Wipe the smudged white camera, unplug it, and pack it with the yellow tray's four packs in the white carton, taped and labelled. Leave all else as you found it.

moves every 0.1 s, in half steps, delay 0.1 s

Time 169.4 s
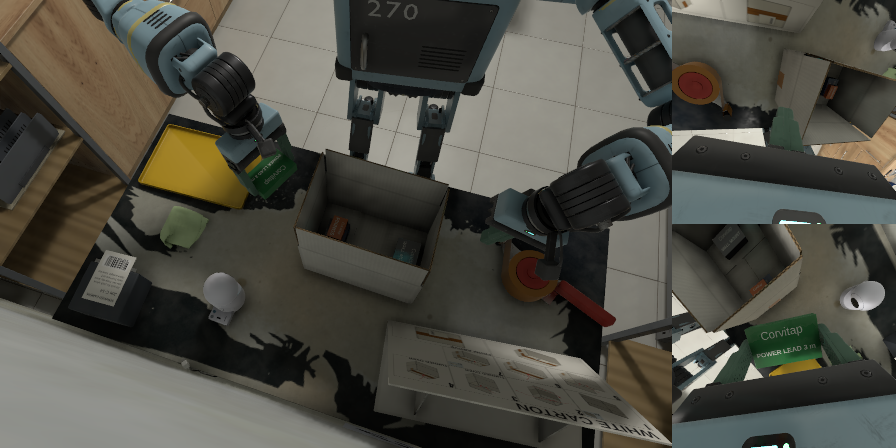C567 R471672350520597484437500423087e404619407 L560671318469594511411467531000e639639354

R619496461498480499500e568500398
R618500463498482499500
R618498463500482500500
R619498461500482500500
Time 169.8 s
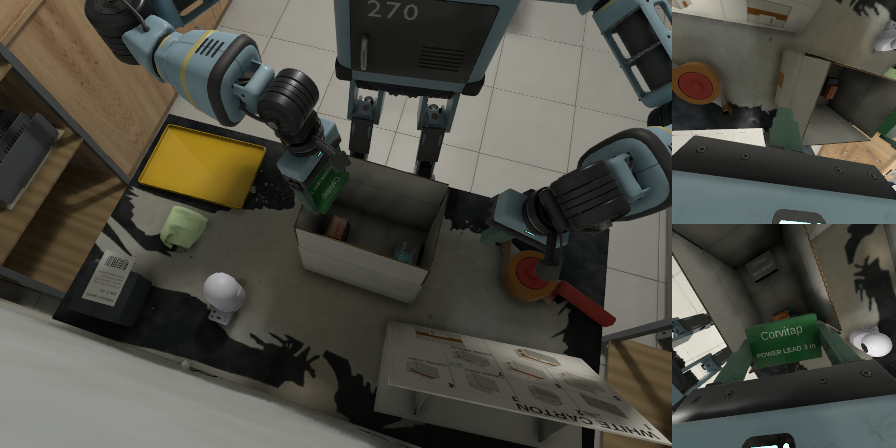C567 R498671342522597487449500414087e422620385 L560671318469594511411467531000e639638354

R619500461498482499500e597500429
R618500463499482497500e602498437
R615504464499482497500e603502446
R591536471498486499500
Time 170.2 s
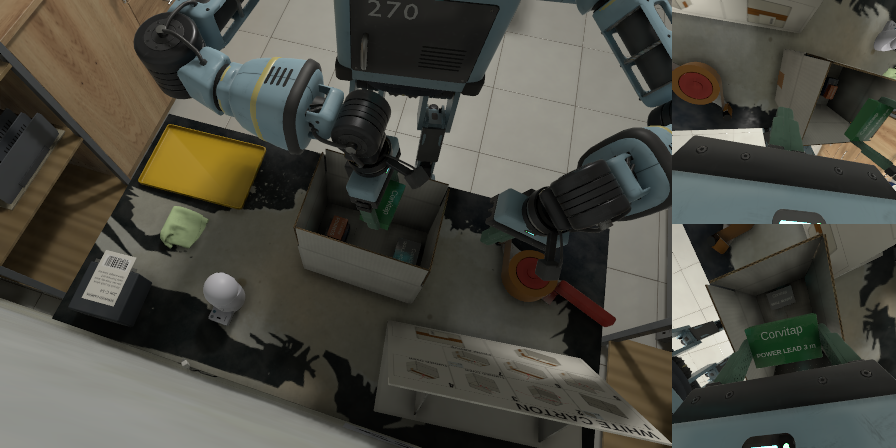C567 R524671334524597491462501407087e445620370 L561671318469594511411467531000e639638354

R562568479498492499500
R530592488498496499500
R508602497
R496606500
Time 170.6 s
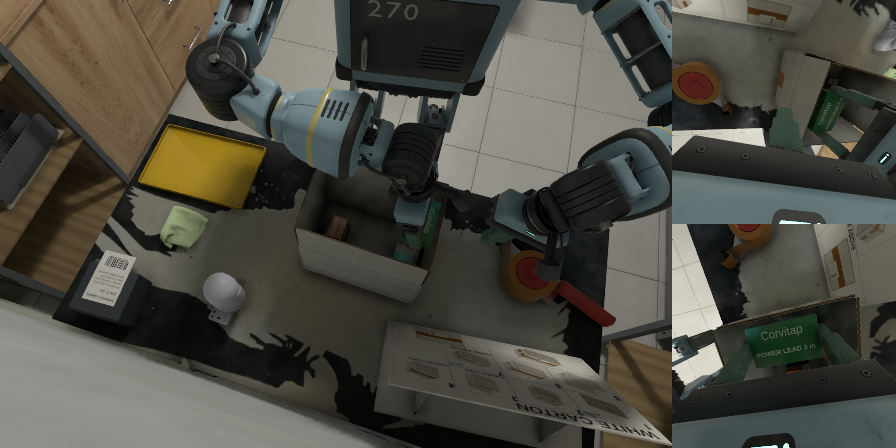C567 R537684330524597492468500405087e454627368 L561671318469594511411467531000e639638354

R496606500e508550512
R497606501e513548511
R499604502e516552513
R499598502e518552514
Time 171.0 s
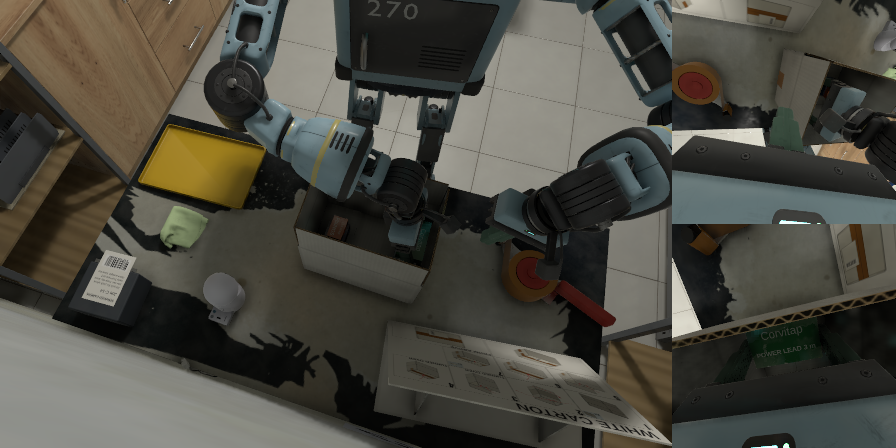C567 R536708330524597492468500405087e457639370 L561671318469594511411467531000e639638354

R500586500e519544512
R500566500e515534510
R497546501500500500521e512524509
R500520500
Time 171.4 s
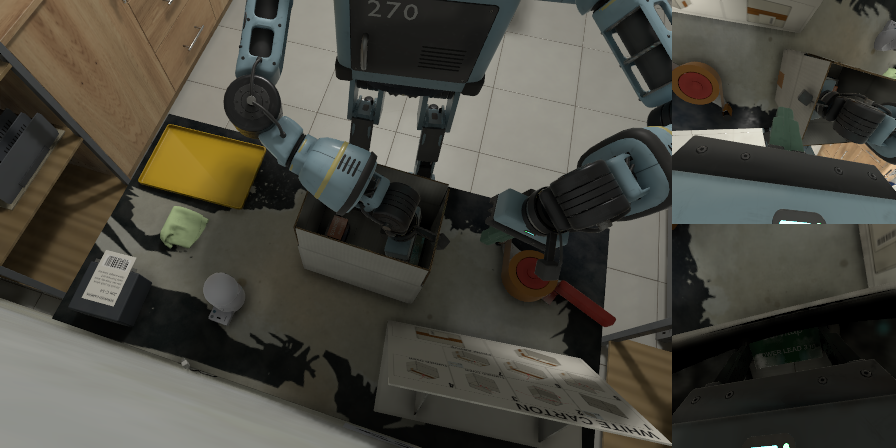C567 R536727330524597492468500405087e461649373 L561671318469594511411467531000e639639354

R500506500
hold
hold
hold
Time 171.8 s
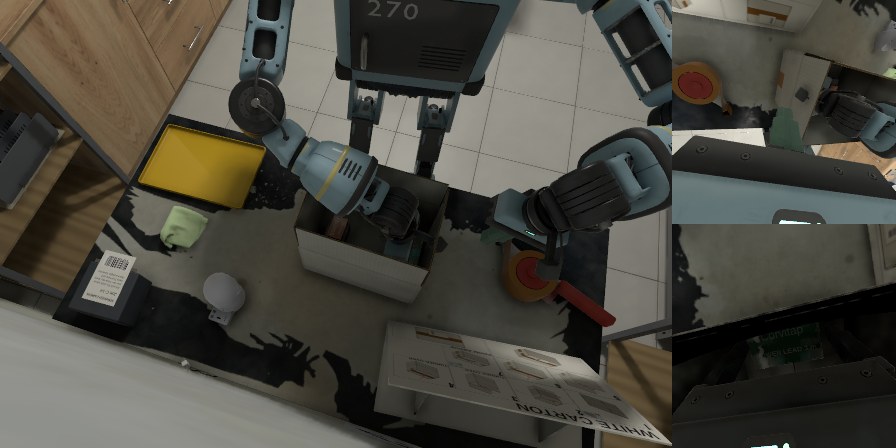C567 R536730330524597492468500405108e462650374 L561671318469594511411467531000e639638354

R500456500
R501412498
R499388497e472440483
R498382499e475434482
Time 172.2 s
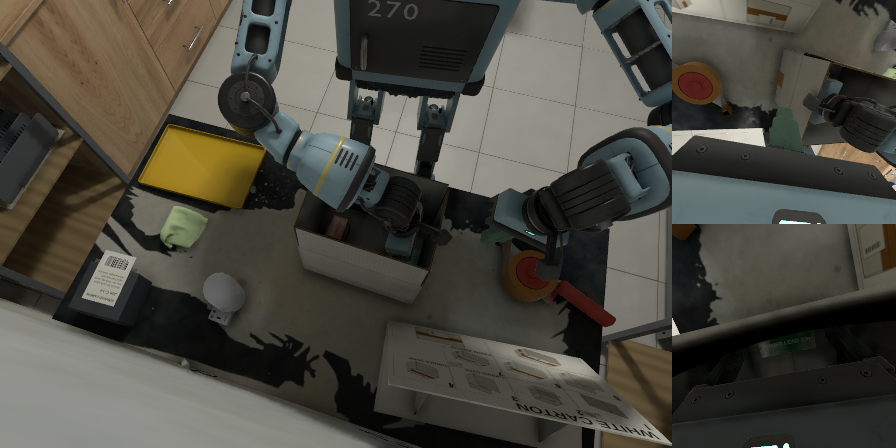C567 R536717330524597491468500405108e459646372 L560671318469594511411467531000e639638354

R499374497e480432486
R499372497e485434488
R501372498e489434489
R493382502e488438493
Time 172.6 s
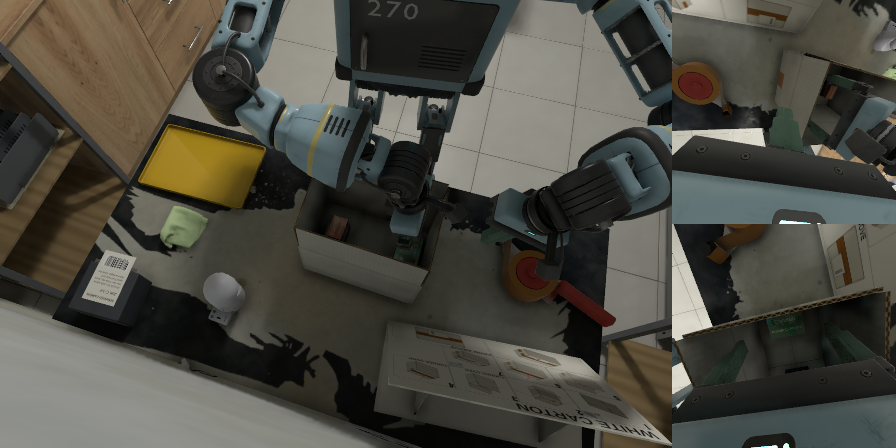C567 R536686329524597491468500405108e453627368 L561671318469594511411467531000e639638354

R460408514
R422442527
R395474538
R384492544
